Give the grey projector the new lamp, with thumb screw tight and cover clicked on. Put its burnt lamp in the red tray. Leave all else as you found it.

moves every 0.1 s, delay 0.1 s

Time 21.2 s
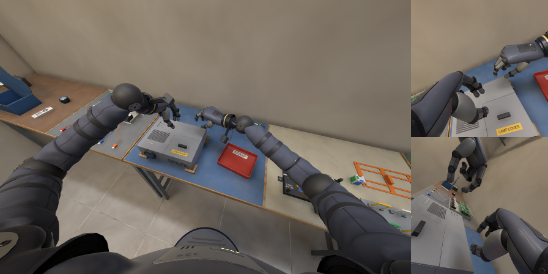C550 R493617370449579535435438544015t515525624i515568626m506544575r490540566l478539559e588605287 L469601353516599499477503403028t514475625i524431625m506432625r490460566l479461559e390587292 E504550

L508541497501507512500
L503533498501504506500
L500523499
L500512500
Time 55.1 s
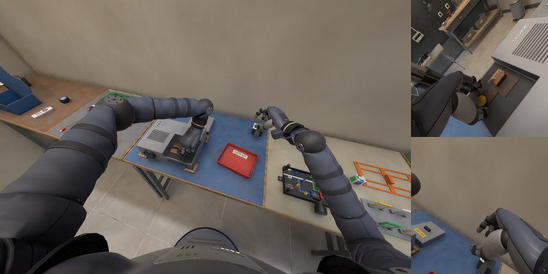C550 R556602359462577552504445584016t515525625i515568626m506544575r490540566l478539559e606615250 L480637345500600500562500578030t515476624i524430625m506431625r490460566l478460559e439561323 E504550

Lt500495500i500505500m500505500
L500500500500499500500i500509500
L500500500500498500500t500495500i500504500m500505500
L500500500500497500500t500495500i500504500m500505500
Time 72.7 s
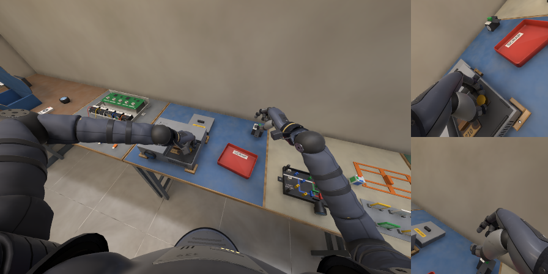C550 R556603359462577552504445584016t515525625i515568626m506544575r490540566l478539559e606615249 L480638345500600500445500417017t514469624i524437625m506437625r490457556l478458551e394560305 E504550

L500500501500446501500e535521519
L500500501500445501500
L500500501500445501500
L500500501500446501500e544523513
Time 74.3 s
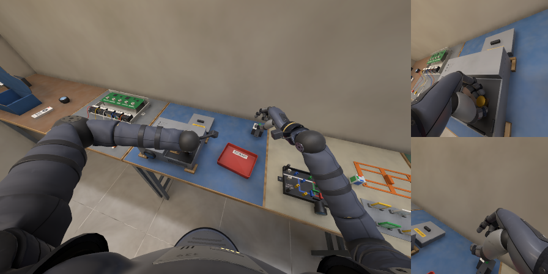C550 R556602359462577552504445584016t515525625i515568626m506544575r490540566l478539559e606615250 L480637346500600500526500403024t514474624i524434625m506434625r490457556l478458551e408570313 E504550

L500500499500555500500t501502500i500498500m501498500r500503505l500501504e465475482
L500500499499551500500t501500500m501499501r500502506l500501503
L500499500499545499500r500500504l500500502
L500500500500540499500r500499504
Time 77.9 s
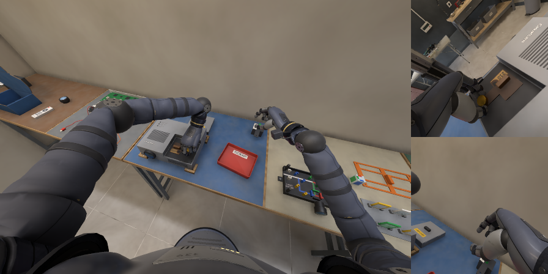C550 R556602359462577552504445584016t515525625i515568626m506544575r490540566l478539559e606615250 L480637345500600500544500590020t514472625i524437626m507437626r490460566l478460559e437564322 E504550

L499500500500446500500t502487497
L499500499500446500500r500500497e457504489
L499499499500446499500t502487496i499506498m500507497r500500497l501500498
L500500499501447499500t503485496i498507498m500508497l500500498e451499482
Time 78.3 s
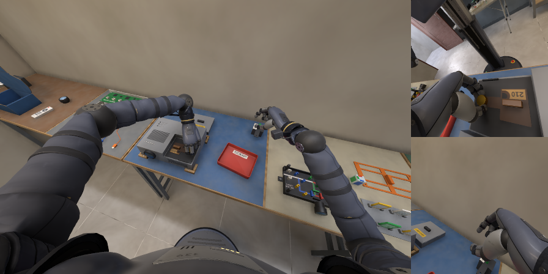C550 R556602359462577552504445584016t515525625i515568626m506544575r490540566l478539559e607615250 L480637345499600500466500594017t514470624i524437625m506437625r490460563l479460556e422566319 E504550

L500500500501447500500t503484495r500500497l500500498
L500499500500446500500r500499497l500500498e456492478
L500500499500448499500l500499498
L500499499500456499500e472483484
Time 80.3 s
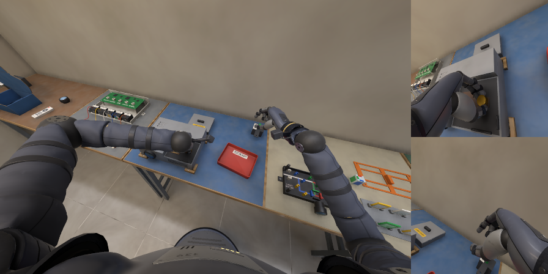C550 R556602359462577552504445584016t515525625i515568626m506544575r490540566l478539559e607615250 L480637346501600500524500403017t514470624i524438625m506438625r490457555l478458551e407570312 E504550

L500500500500466501500
L500499500499487501500
hold
hold
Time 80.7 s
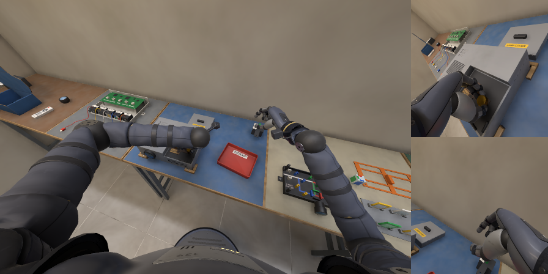C550 R556602359462577552504445584016t515525625i515568626m506544575r490540566l478539559e606615250 L480637345501600501568500427017t514470624i524438625m506438625r490457555l478458551e418576315 E504550

L500498500
L500497500
hold
hold
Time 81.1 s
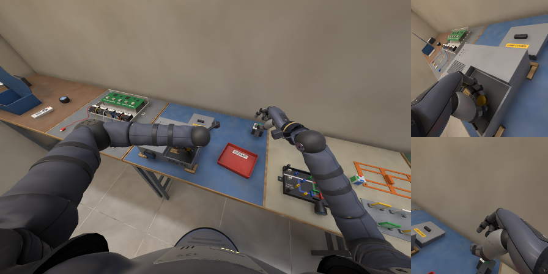C550 R556602359462577552504445584016t515525625i515568626m506544575r490540566l478539559e606615250 L480636345500600500569500427017t514470624i524438625m506438625r490457555l478458551e419576315 E504550

hold
L500490500e501487504
L500480500e499482505
L499472500e496483503
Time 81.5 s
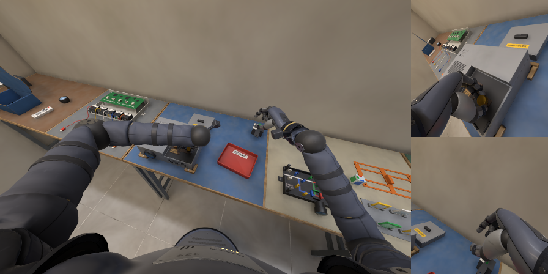C550 R556602359462577552504445584016t515525625i515568626m506544575r490540566l478539559e607615250 L480634346500600500569500427017t514470624i524438625m506438625r490457555l478458551e419574316 E504550

L494470502501502499500e489484500
L478477510504511494500e463484488
R497500499 L461489517507519489500i499506498m499508496e434486470
R487501498498501502500 L451496522509523486500e421488453
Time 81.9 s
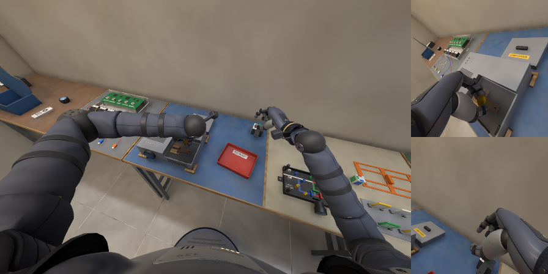C550 R556602359462577552504445584016t515525625i515568626m506544575r490540566l478539559e606615250 L476623348504600503563500422017t515470624i524438625m506438625r490457555l478458551e410567315 E504550

R475505495495502504500 L447500523510525486500e425492441
R464509493493502506500 L447502523510526486500e435493435
R457512492491503508500 L450502523510526486500e450496437
R457512492491503508500 L455502521510523487500e467500449
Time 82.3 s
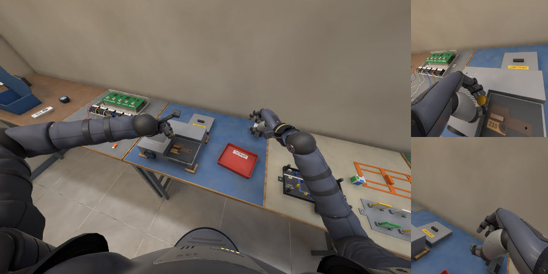C550 R546604357459578548509451587016t515525625i515568626m506544575r490540566l478539559e599620252 L456622358527596510531501405017t515470624i524438625m505438625r490457555l478458551e380562292 E504550

R460510492492503507500 L459502519509520488500
R462510492492503507500 L466502516507517490500
R463510493492502507500 L474500513506512493500
R464510493492502507500e472506504 L481499510504508495500
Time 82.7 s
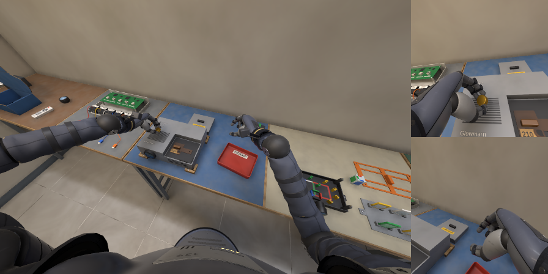C550 R528609353452578540518464592016t515525625i515568626m506544575r490540566l478539559e582627255 L439623366546588509501510401017t515470624i524438625m505439625r490457555l478458551e370561276 E504550

R460511492492503508500e483501509 L489499506503505497500
R454513491491503509500e490498514 L496500503
R451513491490503509500e490496518 Lt501484495
R451513491489503509500e489494520 L500500500
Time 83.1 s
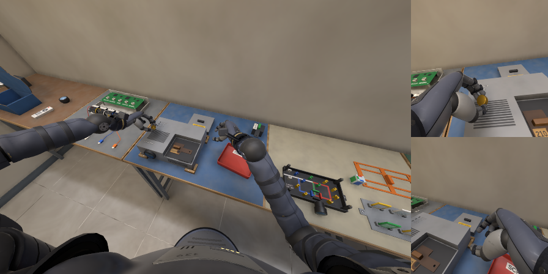C550 R509614349444576532525479594016t515525625i515568626m506544575r490540566l478539559e573628258 L434623369552585510493515401017t515470624i524438625m505439625r490457555l478458551e370559275 E504550

R452515492490503508500e490493521
R454517495492502507500e488494519
R459519500495502505500e480498511
R463520504497501503500e474501504
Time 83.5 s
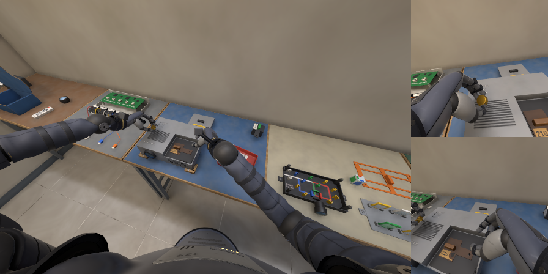C550 R487621346436573524531496595016t515525625i515568626m506544575r490540566l478539559e568626267 L434623369551585510493515401017t514470624i524438625m505438625r490457555l478458551e370559275 E504550

R470518505498500502500e477501501
R478514504e483500501
R488508503
hold
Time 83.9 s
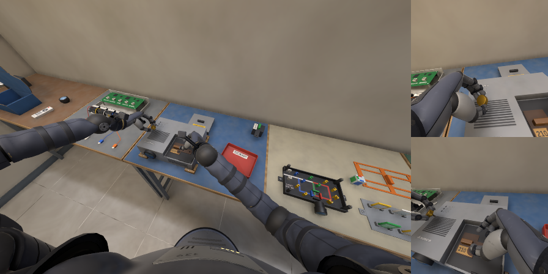C550 R474629348434572522532500595016t515525625i515568626m506544575r490540566l478539559e558626268 L434623369551585510493515401017t514470624i524438625m505438625r490457555l478458551e370559275 E504550

R500500500
hold
hold
R497505501
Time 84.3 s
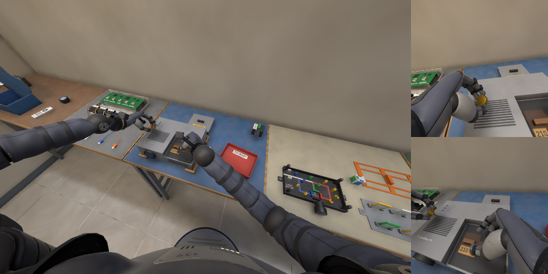C550 R472630348434571522532500595016t515525625i515568626m506544575r490540566l478539559e557626268 L434623369551585510493515401017t514470624i524438625m505438625r490457555l478458551e370559275 E504550

R492512503
R489515504
R488514504
R489512503e495499503 Lt500484495i498506498
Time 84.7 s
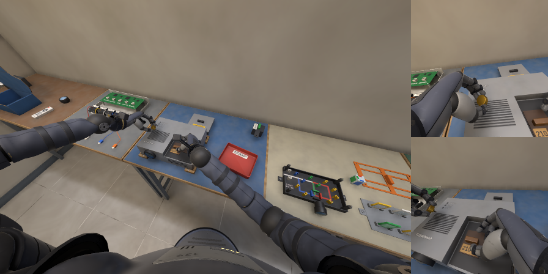C550 R469635350434572522532500595016t515525625i515568626m506544575r490540566l478539559e554626268 L434623369551585510493515401017t514470624i524438625m505438625r490457555l478458551e370559275 E504550

R492510502e499497506
R496505502e501498505
Re500499502
hold
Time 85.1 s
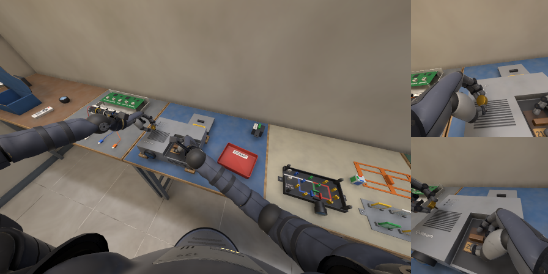C550 R466638350434572522532500595016t515525625i515568626m506544575r490540566l478539559e553625270 L434623369551585510493515401017t513469624i523437625m505438625r490457555l478458551e370559275 E504550

hold
R500500499t500502500i500498500
Rt500505500i500494500
Rt500505500
Rt500506500i500494500
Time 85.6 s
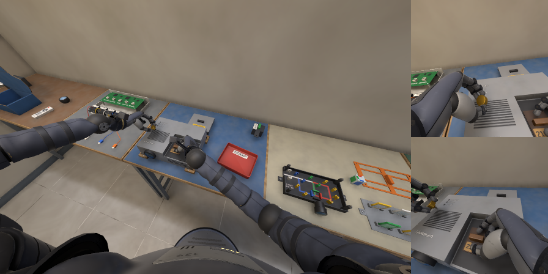C550 R466638350434572522532500595013t515526625i515566626m506544575r490540566l478539559e553625270 L434623369551585510493515401017t513469624i523437625m505438625r490457555l478458551e370559275 E504550

Rt500505500i501494500
Rt500505500i501494500
Rt500505500i501494500
Rt500505500i500499500
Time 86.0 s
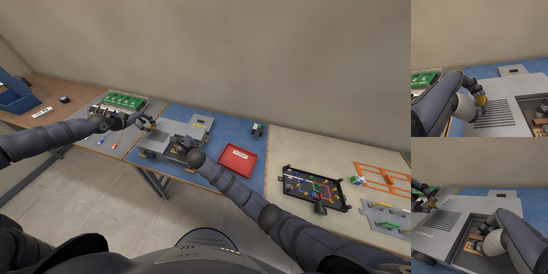C550 R466638350434572522532500595003t515533625i516559626m506544575r490540566l478539559e553625270 L434623369551585510493515401017t513469624i523437625m505438625r490457555l478458551e370559275 E504550

Rt500505499i501494498
Rt501511496i502487495m500500497r500500498l501500498
Rt501516493i503481492r500500497
R500493500t501517493i503481492m500500497l501500497
R500482500t501518494i503481493m500500497r500500497e502495510
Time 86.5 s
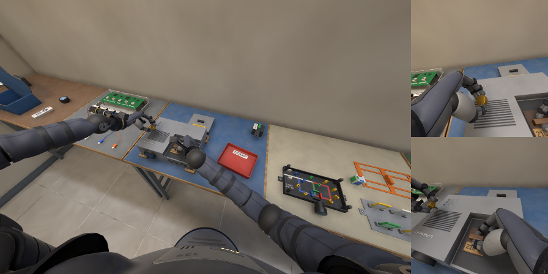C550 R466638350434572522532500595000t515535624i517557626m506544572r490540564l479539558e553625270 L434623369551585510493515401017t513469624i523437625m505438625r490457555l478458551e370559275 E504550

R500475500m500500497r500500497l501500498e506490518
R500473500m500500497r500500497l500500498e505490517
R500470500m500500497r500500497l500500498e500492514
R501468500e497492512
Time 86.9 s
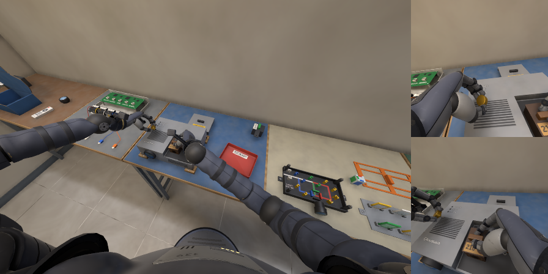C550 R466629350434572522532500595000t516535625i519556626m506544569r490540561l479539555e554622275 L434623369551585510493515401017t513469624i523437625m505438625r490457555l478458551e370559275 E504550

R512469499t502518493m500500497r500501497l500501498e506494509
R527473497e519497504
R542483496t506517494m500500497l500501498e532501498
R551493495i500481492m500501498r499501498e540503490
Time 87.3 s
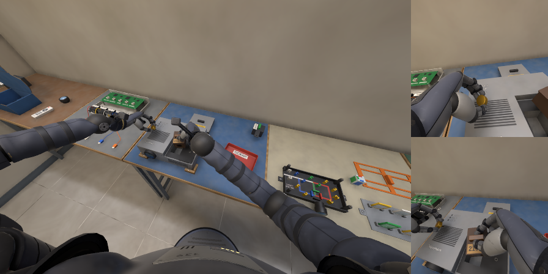C550 R474615350434571522532500595000t513536624i519556626m506544565r490541558l479540553e558620279 L434623369552585510493515401017t513469624i523437625m505438625r490457555l478458551e370559275 E504550

R554499494e540506481
R553500494
R552501494i503482493m500501499r500502499l500501499
R553500494
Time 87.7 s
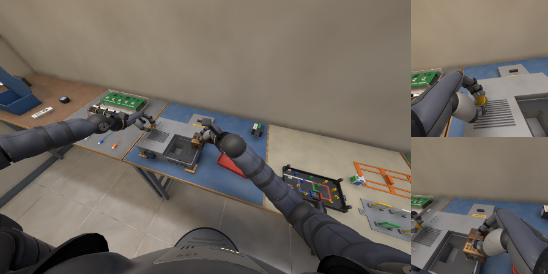C550 R494615348434571522532500595000t516535624i516556626m506545563r490541556l478541552e575622272 L434623369551585510493515401017t513469624i523437625m505438625r490457555l478458551e369559275 E504550

R553500494
R553500495e547488477
R552503495e546484475
R551507494e543483471
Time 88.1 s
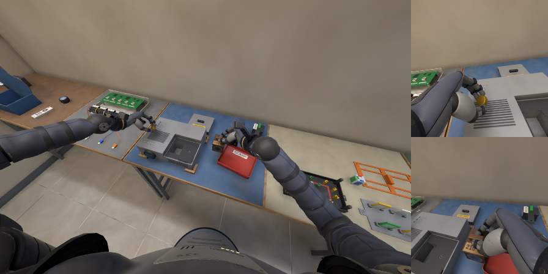C550 R520615345434571522532500595001t516535624i516556626m506546563r490543556l478542551e595618262 L434623369551585510493515401017t513469624i523437625m505438625r490457555l478458551e370559275 E504550

R541517495e533487470
R529529497
R516532498
R506526499
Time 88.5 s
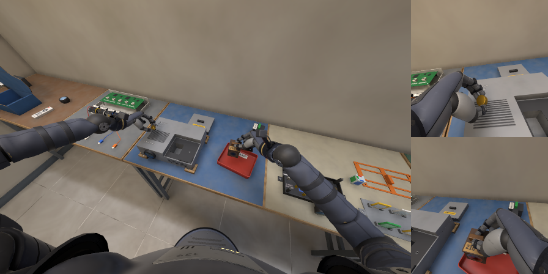C550 R536625343434571522532500595001t516535624i516556626m506546563r490543556l478542551e609613250 L434623369551585510493515401017t513469624i523437625m505438625r490457555l478458551e369559275 E504550

R501515500
R499506500
hold
hold
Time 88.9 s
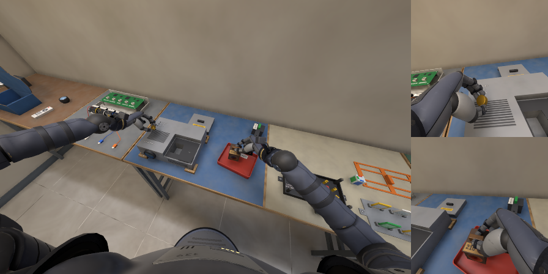C550 R537630343434571522532500595001t516535624i516556626m506546563r490543556l478542551e609614246 L434623369551585510493515401017t513469624i523437625m505438625r490457555l478458551e370559275 E504550

R500507499
R500516499
R500519500
R501517500
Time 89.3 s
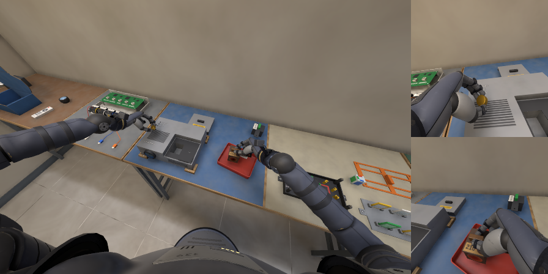C550 R537635343434572522532500595001t516535624i516556626m506546563r490543556l478542551e609615245 L434623369551585510493515401017t513469624i523437625m505438625r490457555l478458551e370559275 E504550

R501512500
R500509499
hold
hold
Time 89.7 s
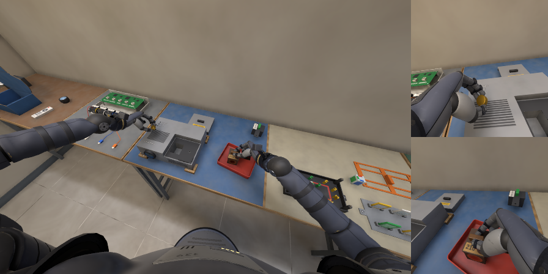C550 R537640343434572522532500595001t516535624i516556626m506546563r490543556l478542551e607616243 L434623369551585510493515401017t513469624i523437625m505438625r490457555l478458551e370559275 E504550

Rt502517494
hold
R500500500t501513496i502486495
Rt501505499i501495499 Lt502484495m501509496
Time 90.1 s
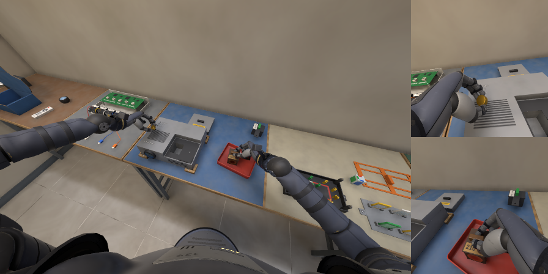C550 R537640343434572522532500595001t516535624i516556626m506546563r490543556l478542551e607616243 L434623369551585510493515401017t513469624i523437625m505438625r490457555l478458551e370559275 E504550

Rt500499500i500501500
Rt501498500i500502500
Rt501497500i500503500
Rt500497500i499504500
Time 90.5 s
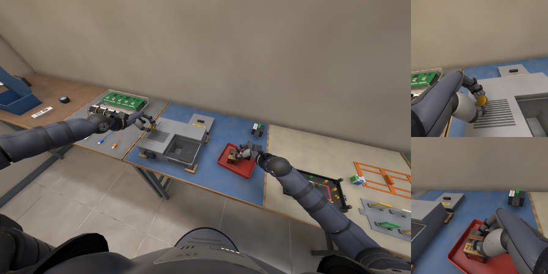C550 R537640343434572522532500595004t515533625i516558626m506546563r490543556l478542551e607616243 L434623369551585510493515401017t514470624i523437625m507438625r490457555l478458551e370559275 E504550

Rt500490499i499511499m500498504r500498504l500499504
Rt499490499i499509499m500497505r500499504l500499503
Rt500494499m500499505r500498507l501498506
Rt499500500m500500503r500500504l500500503
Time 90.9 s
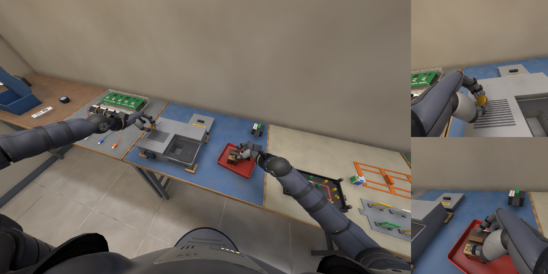C550 R537640343434572522532500595017t515523624i515568625m506543567r490542559l478540554e607616243 L434623369551585510493515401017t514470624i523437625m507438625r490457555l478458551e370559275 E504550

R501498500t500503500m500500502r500500503l500500503
R504490499m500500502r500500502l500500502
R507481498500502500500i500499500m500500502r500500502
R508470499500508500500m500500502e502498502
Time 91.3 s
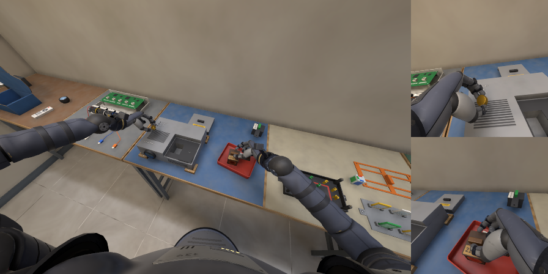C550 R538638343434571522532500595016t515525624i515569625m506543569r490541563l478540557e608615243 L434623369551585510493515401017t514470624i523437625m507438625r490457555l478458551e370559275 E504550

R508464503500515500500m500500502r500500502l501500501
R513474513500523500500m500500502r500499501
R520489523500529500500m500500502r500499501
R524498528500532500500m500500502l500499501
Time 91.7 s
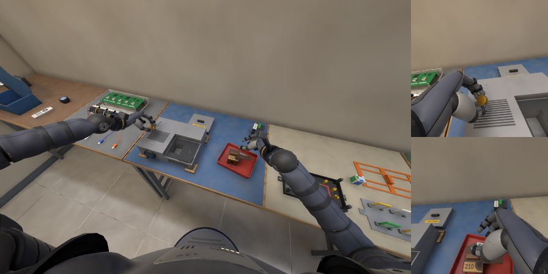C550 R544625347442571539556500583016t515525624i515569625m506543571r490541566l479540559e604618245 L434623369551585510493515401017t514470624i523437625m507438625r490457555l478458551e370559275 E504550

R526500529500533499500m500500502e459517521 Lt503483495
R526501530500534499500m500501502e459512526
R525501530501534499500e459507531
R524501531501533499500e460502535
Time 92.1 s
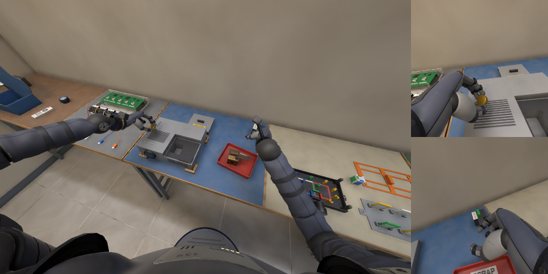C550 R556625361468571562589500545016t515525624i515569625m506543574r490540566l478539560e587626253 L434623369551585510493515401017t515470624i523437625m507438625r490457555l478458551e370559275 E504550

R523501531500533500500e469493541
R523501531500533500500e483481548
R524501531500533499500e486475550
R523502529500532499500e478475547
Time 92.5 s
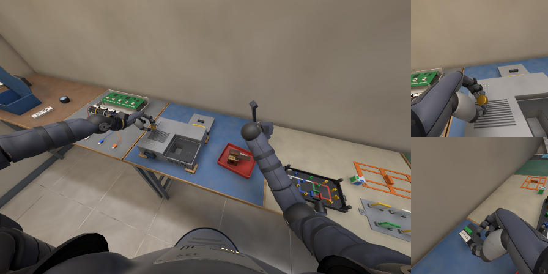C550 R567625373498571570600500503016t515525624i515569625m506543574r490540566l478539560e575623271 L434623369551585510494515401017t515469624i523437625m507438625r490457555l478458551e370559275 E504550

R519505525500529500500
R511510516500522500500
R503514507500515500500
R501510501500507500500
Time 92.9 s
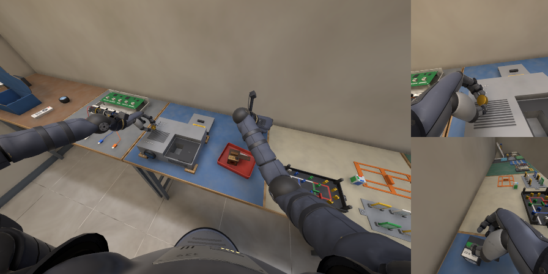C550 R576629383529571564591499459016t515525624i515569625m506544574r490540566l478539560e564612288 L434623369551585510493515401017t515469624i523437625m507438625r490457555l478458551e370559275 E504550

R501503499500502500500
hold
hold
R500510504
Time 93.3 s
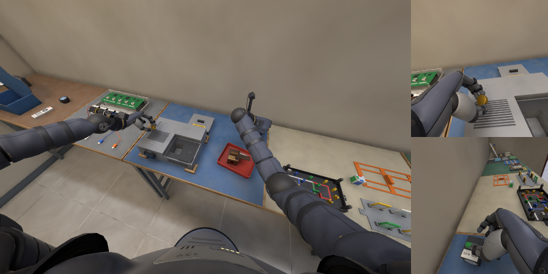C550 R576630384532571563589499455016t515525624i515569625m506544574r490540566l478539560e561611290 L434623369551585510493515401017t515469624i523437625m507438625r490457555l478458551e369559275 E504550

R501519507
R502521509500499500500
R503518509
R503514508 Lt501483495i499506499
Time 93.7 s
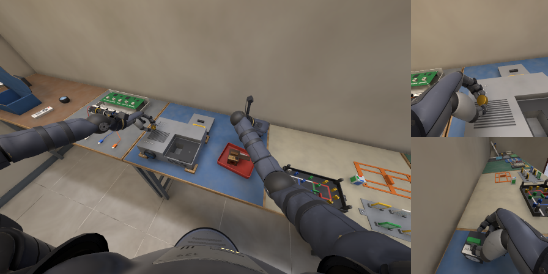C550 R577638387532571563590499456016t515525624i515569625m506544574r490540566l478539560e560610290 L434623369551585510493515401017t515469624i523437625m507438625r490457555l478458551e370559275 E504550

R503510507
hold
R501501501
hold
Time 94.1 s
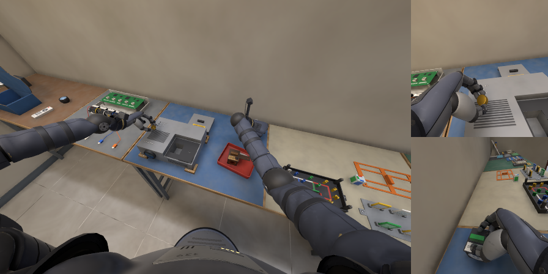C550 R578641389532571563590499456016t515525624i515569625m506544574r490540566l478539560e559608292 L434623369551585510493515401017t515469624i524437626m507438625r490457555l478458551e370559275 E504550

hold
Rt500503500i500496500
Rt500504500i500495500
Ri500495500
Rt500503500i501494500
Rt500503500i501495500
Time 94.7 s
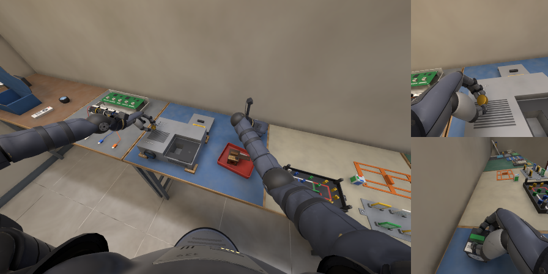C550 R578641389531571563590499456011t515528624i515565626m506544574r490540566l478539560e559608293 L434623369551585510493515401017t515469624i524437626m507438625r490457555l478458551e370559275 E504550

Rt500503500i501494500
Rt499503500i500495500
Rt499503500i500494500
Rt500503500i500500499
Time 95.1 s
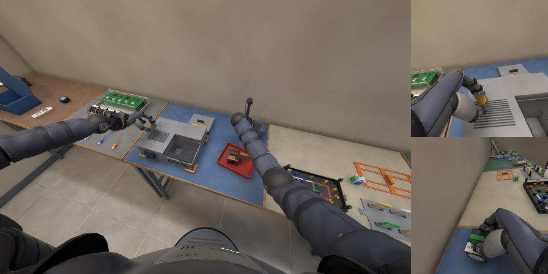C550 R578641389532571563590499456004t515532624i516558626m506544574r490540566l478539560e559608293 L434623369551585510493515401017t515469624i524437626m507438625r490457555l478458551e370559275 E504550

Rt500502500i500501499
Rt501505498i501492497m500500499l500500499
Rt501511496i502484495m500500497r500500497l501500498
R500498499t502515495i504480493l501501497
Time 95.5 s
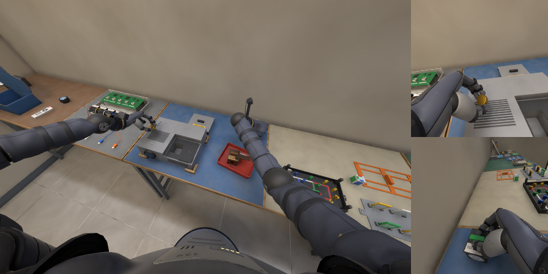C550 R578641389531571563590499456002t515533624i516558625m506544574r490540566l478539560e559608292 L434623369551585510493515401017t515469624i524437626m507438625r490457555l478458551e370559275 E504550

R500489500t501516495m500500497r500500497 Lt500484495i499506498m499510496
R500477500500499500500t502517495i502484494m500500497r500500497l501501497
R500464500500497500500m500500497r500500497
R499455499500494500500t506516495i498484493m500500497r500500497l500500498e513498500
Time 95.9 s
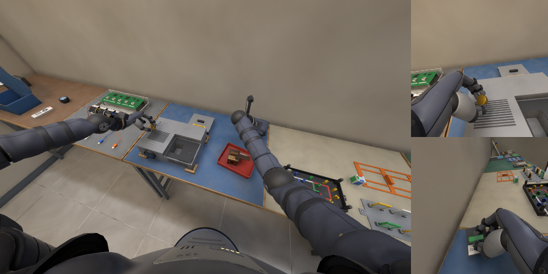C550 R578636389531571563590499457000t512534624i522554626m506544570r490540562l479540556e560608292 L434623369551585510493515401017t514469624i524437626m506438625r490457555l478458551e370559275 E504550

R491454496500490500500t507515495m500500497r500500497l500500498e513501498
R479460492500486500500e509505494
R466476487500484499500m500500497r500501497l500501498e503511489
R457490484500482499500e499515485
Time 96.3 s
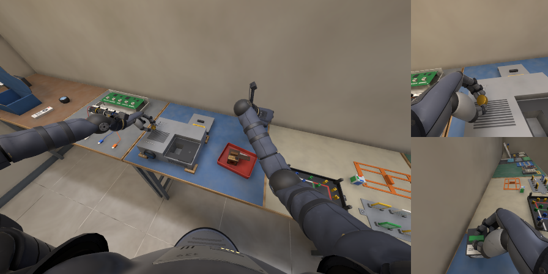C550 R573618388521571567596499471000t514534624i520555626m506544567r490540559l479540553e564609291 L434623369551585510493515401017t514469624i524437626m506438625r490457555l478458551e369559275 E504550

R453498482500482500500e497516483
R453499483500482501500m500501498r499501499l500501499e496513485
R453500483500482500500e496511486
R453500483500482500500e495510488
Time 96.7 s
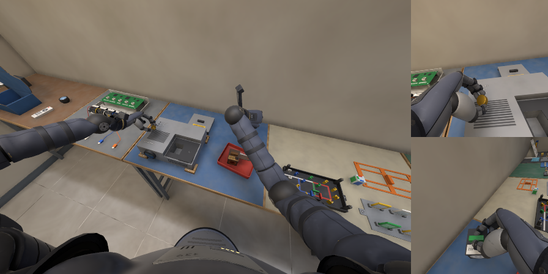C550 R552615380502571570600499498000t515534624i520555626m506544564r490541557l479541552e563615284 L434623369551585510493515401017t514469624i524437626m506438625r490457555l478458551e370559275 E504550

R452500483500481501500t506516494r500502499e495509489
R452500484500481501500e495507490
R453500484500482500500e494506492
R454500483500482500500e494505493
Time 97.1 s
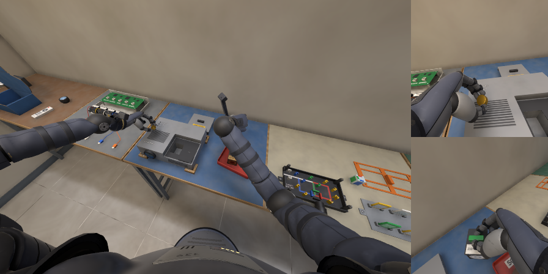C550 R530616373482571568597499526001t516534624i520555626m506545563r490543556l478542551e561619280 L434623369551585510493515401017t514469624i524437626m506438625r490457555l478458551e370559275 E504550

R454500484500481500500e494504495
R453500484500481500500e493503496
R452500484499482501500e491502497
R453499484500482501500e491501499
